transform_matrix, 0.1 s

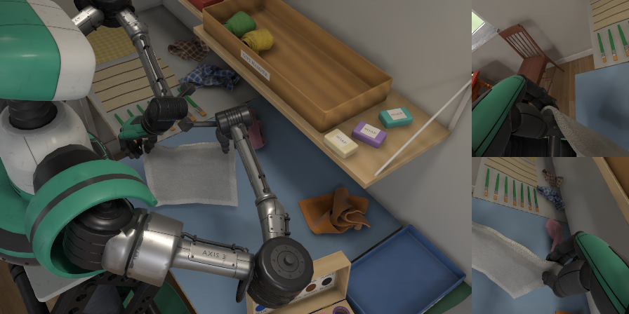R 395 -4 259, 0 0 -100, 51 86 0, 0, tips 15 41 122, 21 57 125, 4 56 124, -13 53 122, -27 55 110. L 227 108 255, 0 0 -100, 45 -89 -1, 0, tips 17 -42 123, 21 -57 126, 4 -53 124, -12 -51 122, -27 -53 109. Base. Camera -26 -653 1092, 38 55 -75, 83 -56 1
right matrix: -0.859 0.512 0.003 0.395 0.512 0.859 -0.005 -0.004 -0.005 -0.003 -1.000 0.259; gripper: 0.000; thumb: 0.015 0.041 0.122; index: 0.021 0.057 0.125; middle: 0.004 0.056 0.124; ring: -0.013 0.053 0.122; little: -0.027 0.055 0.110
left matrix: 0.893 0.449 -0.004 0.227 0.449 -0.893 0.005 0.108 -0.002 -0.006 -1.000 0.255; gripper: 0.000; thumb: 0.017 -0.042 0.123; index: 0.021 -0.057 0.126; middle: 0.004 -0.053 0.124; ring: -0.012 -0.051 0.122; little: -0.027 -0.053 0.109
base: 0.000 0.000 0.000

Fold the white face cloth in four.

right matrix: -0.859 0.512 0.002 0.397 0.512 0.859 -0.005 -0.003 -0.004 -0.004 -1.000 0.245; thumb: 0.016 0.051 0.119; index: 0.020 0.050 0.122; middle: 0.004 0.054 0.123
left matrix: 0.895 0.446 -0.001 0.226 0.446 -0.895 0.002 0.110 0.000 -0.003 -1.000 0.243; thumb: 0.017 -0.052 0.119; index: 0.021 -0.048 0.123
